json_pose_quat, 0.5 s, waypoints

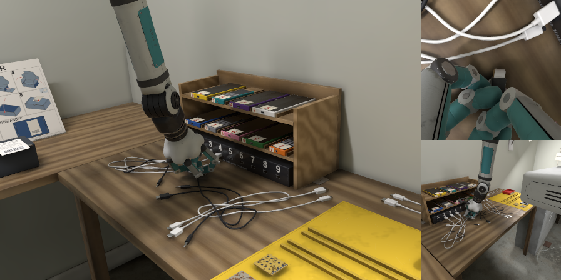R 603 116 5, 40 20 -89, 21 -97 -12, 18, tips 0 -14 133, -20 7 91, 14 18 133, 14 2 117, 10 -11 116. Base. Camera 159 -779 459, 45 82 -34, 86 -50 -7
{"arm": {"position": [0.603, 0.116, 0.005], "rotation": [0.084, -0.969, -0.090, -0.214], "gripper": 0.018, "thumb": [0.000, -0.014, 0.133], "index": [-0.020, 0.007, 0.091], "middle": [0.014, 0.018, 0.133], "ring": [0.014, 0.002, 0.117], "little": [0.010, -0.011, 0.116]}, "base": [0.000, 0.000, 0.000]}

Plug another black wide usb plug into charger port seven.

{"arm": {"position": [0.601, 0.115, 0.016], "rotation": [0.083, -0.969, -0.089, -0.216], "gripper": 0.041, "thumb": [0.000, -0.040, 0.141], "index": [-0.020, 0.007, 0.093], "middle": [0.018, 0.024, 0.141], "ring": [0.011, -0.014, 0.100], "little": [0.016, 0.004, 0.100]}}
